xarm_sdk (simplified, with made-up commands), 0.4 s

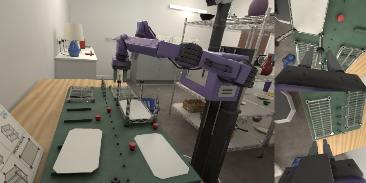R 444 -296 263, 21 0 -98, 98 3 21, 20. L 574 -64 165, 1 -21 -98, 100 3 0, 42. Base. Camera 728 832 407, -27 -91 -32, -96 25 10
right.set_servo_cartesian([443.5, -296.1, 263.1, 168.0, 0.1, 91.6])
right.set_gripper_position(179)
left.set_servo_cartesian([573.9, -64.3, 164.8, 179.9, 12.0, 91.4])
left.set_gripper_position(380)
base.move(0.0, 0.0, 0.0)

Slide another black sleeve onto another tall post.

right.set_servo_cartesian([443.4, -296.2, 263.1, 168.0, 0.1, 91.6])
left.set_servo_cartesian([576.3, -52.7, 218.4, 179.6, 12.0, 90.9])
